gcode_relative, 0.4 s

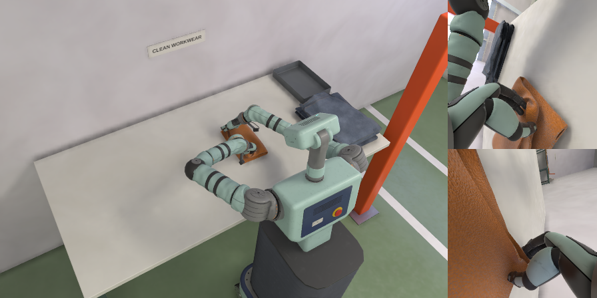R 707 -16 33, 52 -1 -86, 10 99 5, 25, tips 12 21 104, 18 58 105, 3 58 105. L 514 -17 36, 37 -2 -93, 3 100 -1, 24, tips 13 -22 104, 18 -58 105, 4 -57 105. Base. Camera -558 770 1554, 57 -34 -75, -49 -87 3

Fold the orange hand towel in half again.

T1 G91 G1 X0.1 Y5.2 Z1.9 A1.8 B-0.6 C0.0 S33.9
T1 M100 (thumb) 0.0 -4.1 -0.1
T1 M100 (index) 0.0 4.4 0.0
T1 M100 (middle) 0.0 4.3 0.0
T2 G91 G1 X-0.7 Y5.5 Z1.8 A2.3 B-0.1 C0.0 S34.6
T2 M100 (thumb) -0.1 5.6 0.0
T2 M100 (index) 0.0 -4.2 -0.2
T2 M100 (middle) 0.0 -4.4 0.0
